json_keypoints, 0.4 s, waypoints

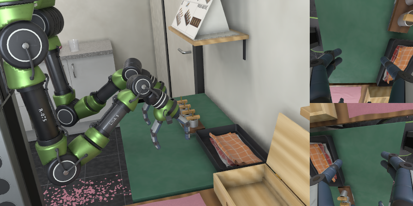R 475 -113 152, 10 0 -100, -100 2 -10, 92, tips 0 -55 146, 12 54 147, -12 54 147. L 476 95 152, 10 0 -100, 100 1 10, 92, tips 0 55 146, 12 -54 147, -12 -54 146. Base. Camera 281 -1095 695, 14 92 -37, 98 -19 -10
{"right": {"points": [463.3, -112.2, 271.9, 530.3, -113.5, 157.7, 419.2, -111.7, 147.1], "thumb": [0.0, -54.8, 145.6], "index": [11.5, 53.8, 146.9], "middle": [-11.5, 54.2, 146.7]}, "left": {"points": [464.6, 94.9, 271.6, 531.9, 95.8, 157.6, 420.3, 94.5, 146.8], "thumb": [0.0, 55.2, 145.6], "index": [11.5, -54.0, 146.9], "middle": [-11.5, -53.9, 146.3]}, "base": [0.0, 0.0, 0.000]}

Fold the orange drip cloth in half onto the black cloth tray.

{"right": {"points": [459.9, -112.6, 271.7, 526.9, -113.9, 157.4, 415.2, -112.1, 147.1], "thumb": [0.0, -55.1, 145.6], "index": [11.5, 54.0, 146.8], "middle": [-11.5, 54.5, 146.7]}, "left": {"points": [462.4, 95.2, 272.4, 529.6, 96.2, 158.2, 417.5, 95.0, 147.7], "thumb": [0.0, 55.6, 145.5], "index": [11.5, -54.4, 146.8], "middle": [-11.5, -54.2, 146.3]}, "base": [0.0, 0.2, 0.000]}
